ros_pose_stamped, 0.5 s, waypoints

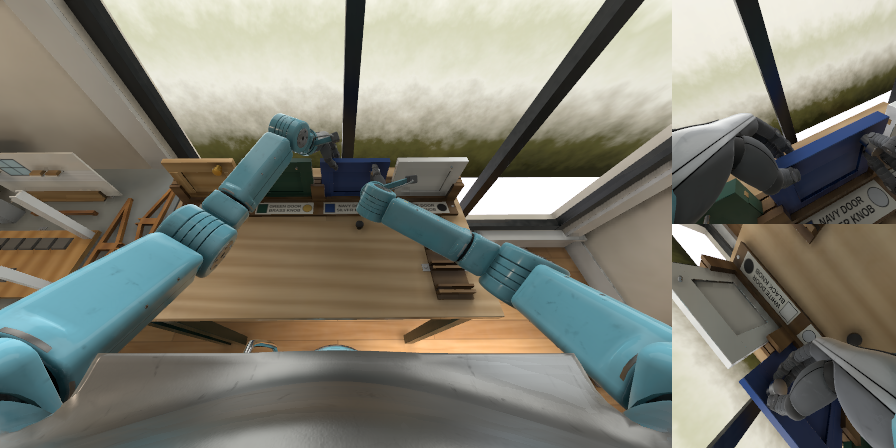R 614 -117 163, 100 1 1, 1 -19 -98, 19, tips 15 29 124, 24 63 125, 7 63 125. L 648 4 172, 0 -42 -91, -100 -1 0, 13, tips 16 -32 124, 25 -60 125, 7 -60 125. Base. Head 0 56. Camera 114 0 632, 56 0 -83, 0 -100 0
right_pose: {position: {x: 0.6137, y: -0.1170, z: 0.1629}, orientation: {x: -0.546, y: 0.446, z: -0.545, w: 0.454}}
right_gripper: {position: 0.0191}
right_thumb: {thumb_x: 0.0150, thumb_y: 0.0292, thumb_z: 0.1242}
right_index: {index_x: 0.0240, index_y: 0.0633, index_z: 0.1252}
right_middle: {middle_x: 0.0065, middle_y: 0.0635, middle_z: 0.1253}
left_pose: {position: {x: 0.6483, y: 0.0044, z: 0.1715}, orientation: {x: 0.694, y: -0.686, z: 0.154, w: 0.153}}
left_gripper: {position: 0.0130}
left_thumb: {thumb_x: 0.0158, thumb_y: -0.0317, thumb_z: 0.1239}
left_index: {index_x: 0.0250, index_y: -0.0595, index_z: 0.1253}
left_middle: {middle_x: 0.0072, middle_y: -0.0599, middle_z: 0.1252}
base: {forward: 0.0000, left: 0.0000, turn_left: 0.000}
head: {pan: 0.000, tilt: 0.978}

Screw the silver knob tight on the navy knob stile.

right_pose: {position: {x: 0.6135, y: -0.1173, z: 0.1608}, orientation: {x: -0.301, y: 0.639, z: -0.297, w: 0.642}}
right_gripper: {position: 0.0045}
right_thumb: {thumb_x: 0.0164, thumb_y: 0.0443, thumb_z: 0.1200}
right_index: {index_x: 0.0223, index_y: 0.0569, index_z: 0.1231}
right_middle: {middle_x: 0.0063, middle_y: 0.0570, middle_z: 0.1229}
left_pose: {position: {x: 0.6481, y: 0.0035, z: 0.1698}, orientation: {x: 0.694, y: -0.687, z: 0.153, w: 0.154}}
left_gripper: {position: 0.0000}
left_thumb: {thumb_x: 0.0184, thumb_y: -0.0587, thumb_z: 0.1130}
left_index: {index_x: 0.0218, index_y: -0.0452, index_z: 0.1199}
left_middle: {middle_x: 0.0056, middle_y: -0.0464, middle_z: 0.1191}
base: {forward: 0.0000, left: 0.0001, turn_left: 0.000}
